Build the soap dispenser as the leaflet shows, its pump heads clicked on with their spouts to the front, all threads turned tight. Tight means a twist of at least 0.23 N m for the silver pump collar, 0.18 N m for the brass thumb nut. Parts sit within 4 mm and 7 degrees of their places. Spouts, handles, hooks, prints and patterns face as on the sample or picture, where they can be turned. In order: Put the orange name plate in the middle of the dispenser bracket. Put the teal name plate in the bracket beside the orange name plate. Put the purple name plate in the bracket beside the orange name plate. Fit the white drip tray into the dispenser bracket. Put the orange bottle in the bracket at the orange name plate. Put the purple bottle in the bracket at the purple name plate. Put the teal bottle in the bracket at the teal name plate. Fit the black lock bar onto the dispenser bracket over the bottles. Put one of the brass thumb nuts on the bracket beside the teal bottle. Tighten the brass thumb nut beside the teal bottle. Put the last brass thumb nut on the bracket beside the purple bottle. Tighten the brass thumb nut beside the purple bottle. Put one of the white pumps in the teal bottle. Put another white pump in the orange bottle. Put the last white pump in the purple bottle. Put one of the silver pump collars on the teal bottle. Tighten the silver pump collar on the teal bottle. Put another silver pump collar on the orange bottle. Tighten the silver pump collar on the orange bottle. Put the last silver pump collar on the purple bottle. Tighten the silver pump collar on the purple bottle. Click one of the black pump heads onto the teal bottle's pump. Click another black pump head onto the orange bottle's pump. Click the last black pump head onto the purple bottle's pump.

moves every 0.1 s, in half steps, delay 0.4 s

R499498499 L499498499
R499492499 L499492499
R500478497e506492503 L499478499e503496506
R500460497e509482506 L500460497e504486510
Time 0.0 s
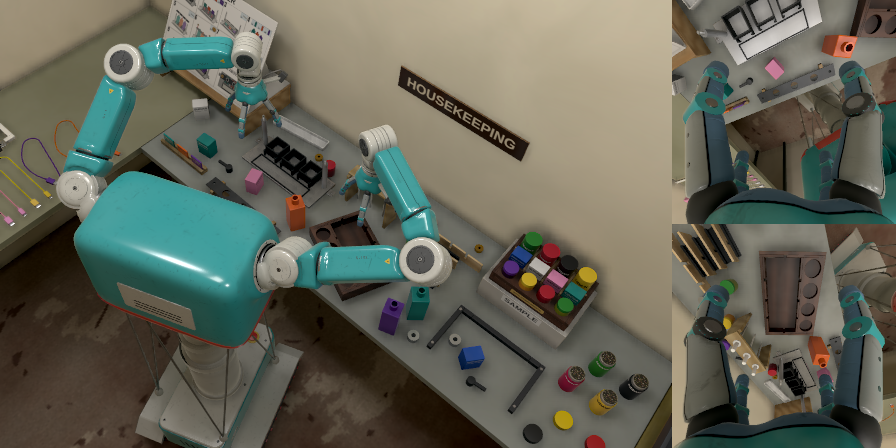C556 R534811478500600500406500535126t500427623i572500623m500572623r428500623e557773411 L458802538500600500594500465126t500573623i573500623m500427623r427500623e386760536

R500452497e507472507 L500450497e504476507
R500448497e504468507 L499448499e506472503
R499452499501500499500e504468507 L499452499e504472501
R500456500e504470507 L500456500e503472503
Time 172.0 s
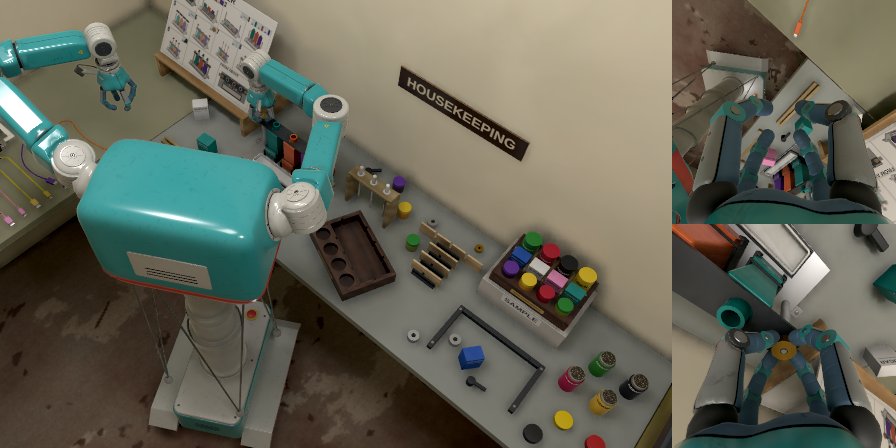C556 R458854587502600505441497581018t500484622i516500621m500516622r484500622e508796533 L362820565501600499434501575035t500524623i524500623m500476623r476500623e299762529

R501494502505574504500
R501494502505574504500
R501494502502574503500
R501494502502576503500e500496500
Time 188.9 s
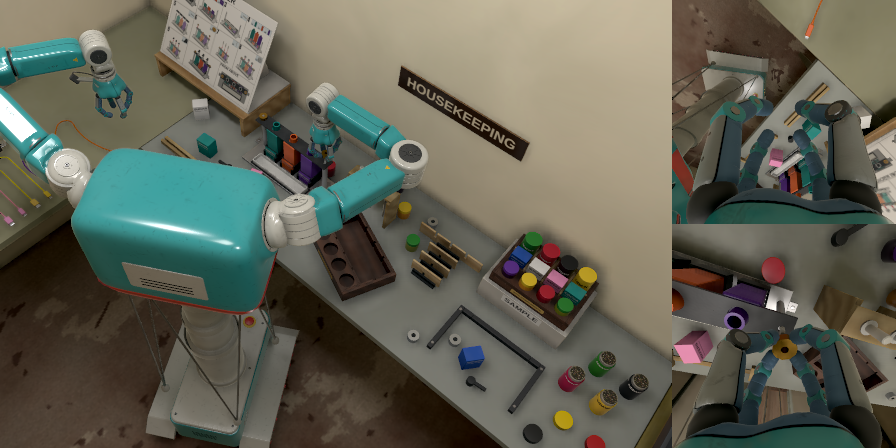C556 R506846544505600501537499407020t500484623i517500622m500517622r484500622e555795493 L360820558501600499434501575035t500524623i524500623m500476623r476500623e297762521

hold
R500498500
R500504500
R498508501
R498508501500500497500
R499508498
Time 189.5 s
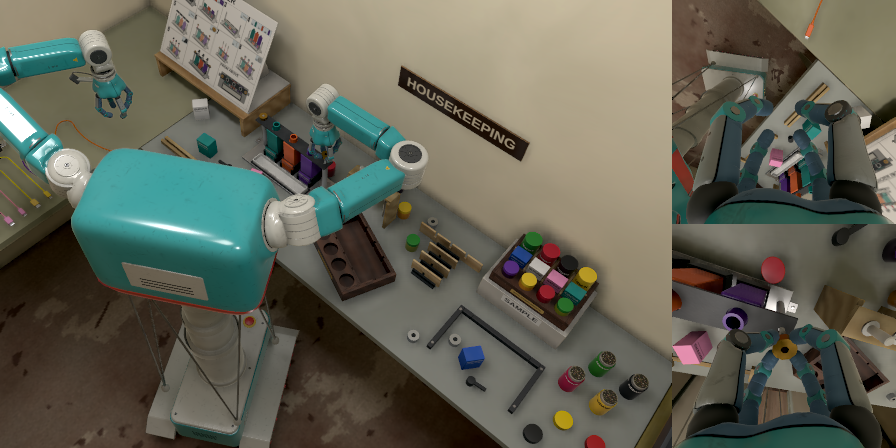C556 R506846544505600501537499407020t500484623i517500622m500517622r484500622e555795493 L360820558501600499434501575035t500524623i524500623m500476623r476500623e297762521

R499508498
R499508498
R499508498
R500508497
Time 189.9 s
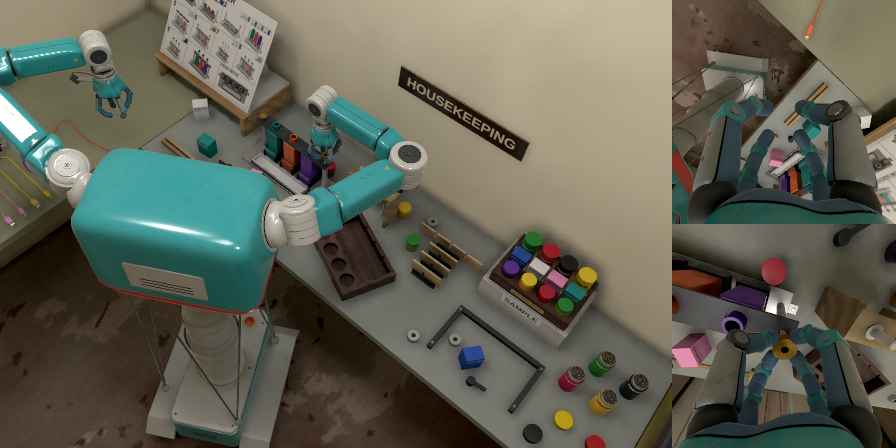C556 R506849545506600501537498407020t500484623i517500622m500517622r484500622e555796494 L360820558501600499434501575035t500524623i524500623m500476623r476500623e297762521

R502508499
R502508499
R499508498
R499508498
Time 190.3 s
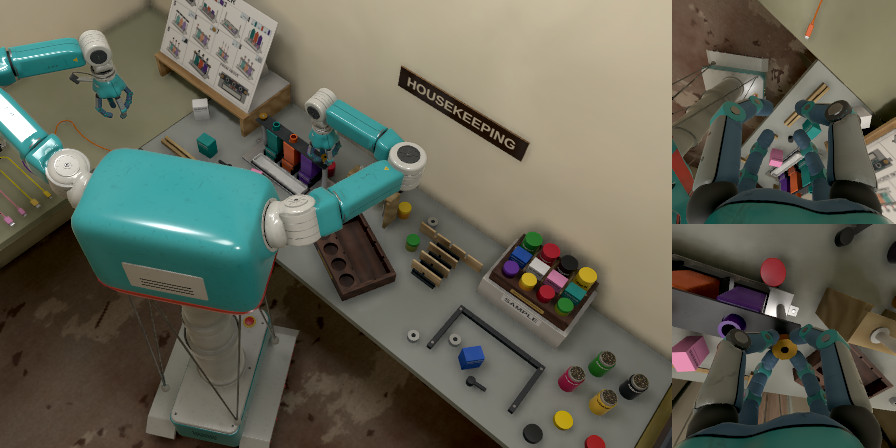C556 R506851545506600501537498407020t500484623i517500622m500517622r484500622e555797494 L360820558501600499434501575035t500524623i524500623m500476623r476500623e297762521

R500496500
hold
hold
hold
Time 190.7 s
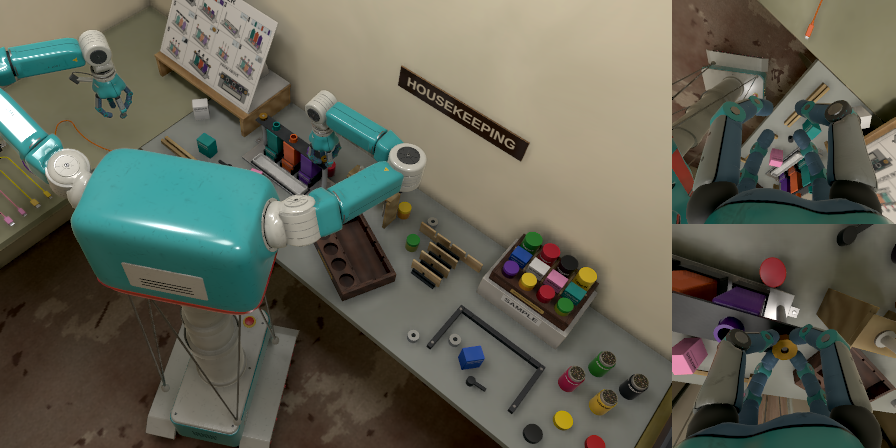C556 R506852545506600501537499407020t500484623i517500622m500517622r484500622e555798494 L360820558501600499434501575035t500524623i524500623m500476623r476500623e297762521

hold
hold
R500498497503546500500t500513493i480500488m500481490
R502500499506592501500
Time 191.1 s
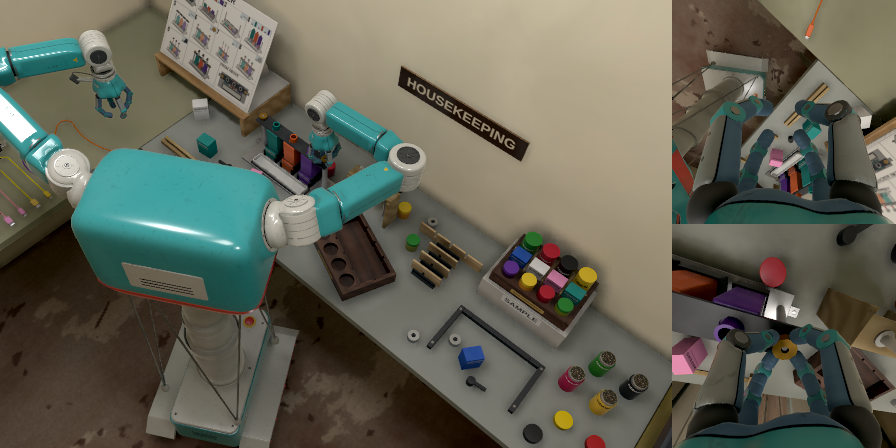C556 R506852545506600501537498407020t500484623i517500622m500518622r484500622e555798494 L360820558501600499434501575035t500524623i524500623m500476623r476500623e297762521

R502500499508606501500i479500488r519500490
R502500499508606501500m500480489r520500489
R502500499507610502500t500514492i479500487
R500500500506610501500
R500500500507608500500
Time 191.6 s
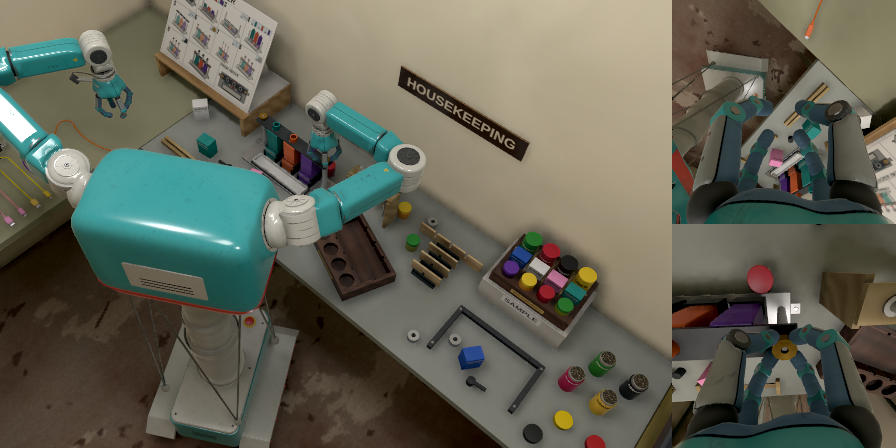C556 R506852545506600501474503404020t500484623i517500622m500517622r483500622e555799493 L360820558501600499434501575035t500524623i524500623m500476623r476500623e297762521

R502500499508608501500t500515492i478500487m500479489r521500488
R502500499508608501500m500479488r522500487
R502500499506610501500
R502500499506610501500
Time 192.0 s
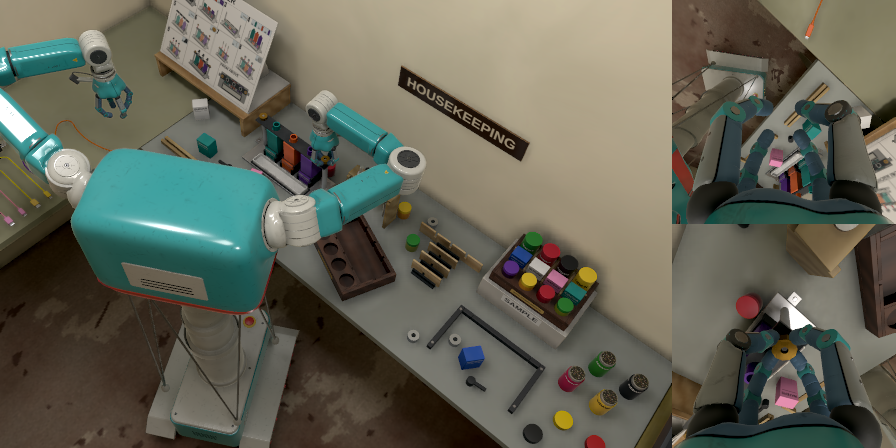C556 R506852545506600501416506446020t500484623i517500622m500517622r483500622e555801493 L360820558501600499434501575035t500524623i524500623m500476623r476500623e297762521

R502500499507610500500
R502500499507610500500
R502500499508610501500e502506496
R502500499508608501500
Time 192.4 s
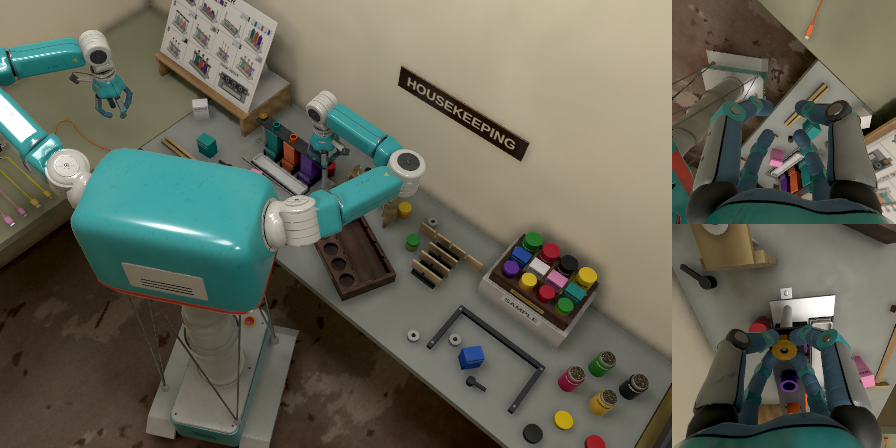C556 R506852544506600501406505535020t500484623i516500622m500517622r484500622e555803493 L360820558501600499434501575035t500524623i524500623m500476623r476500623e297762521

R502500499507608500500
R502500499507608500500
R502500499507610500500
R502500499507610500500
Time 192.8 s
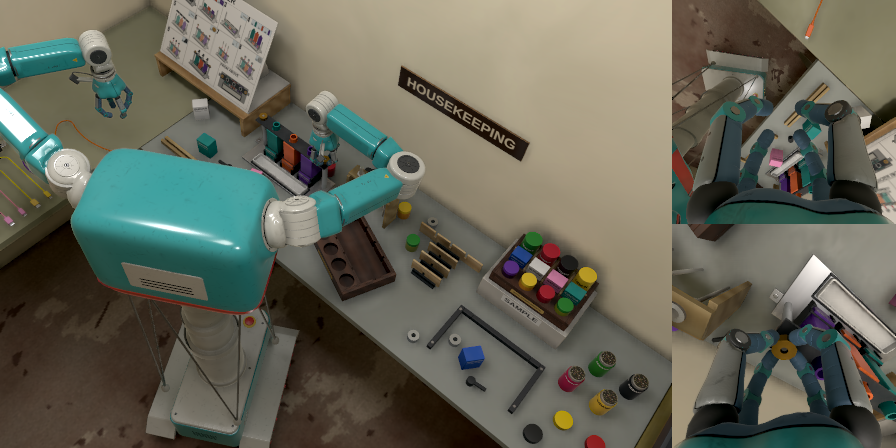C556 R506852544505600501462501593020t500484623i516500622m500517622r483500622e555805493 L360820558501600499434501575035t500524623i524500623m500476623r476500623e297762521

R502500499507610500500e502498499
R502500499508608501500e503484500
R502500499508608501500t500516491m499478488r523500486
R502498499506610501500
